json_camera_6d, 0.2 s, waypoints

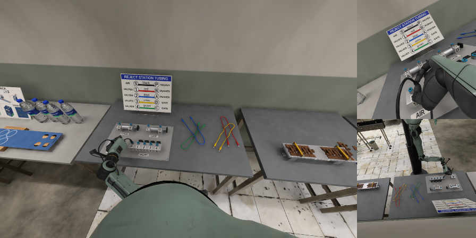R -445 154 803, -70 -3 71, 60 -57 56, 0, tips 18 43 128, 25 67 132, 8 54 75, -14 52 67. Base. Head -15 48. Camera 799, 0 -67 -74
{"arm": {"position": [-0.445, 0.154, 0.803], "rotation": [-0.388, -0.819, -0.422, 0.596, -0.573, 0.562], "gripper": 0.000, "thumb": [0.018, 0.043, 0.128], "index": [0.025, 0.067, 0.132], "middle": [0.008, 0.054, 0.075], "ring": [-0.014, 0.052, 0.067]}, "base": [0.000, 0.000, 0.000], "head": [-0.258, 0.836]}

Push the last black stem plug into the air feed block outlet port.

{"arm": {"position": [-0.447, 0.152, 0.805], "rotation": [-0.386, -0.820, -0.423, 0.596, -0.572, 0.564], "gripper": 0.000, "thumb": [0.026, 0.067, 0.114], "index": [0.030, 0.043, 0.114], "middle": [0.008, 0.054, 0.075], "ring": [-0.014, 0.052, 0.067]}, "base": [0.000, 0.000, 0.000], "head": [-0.258, 0.836]}
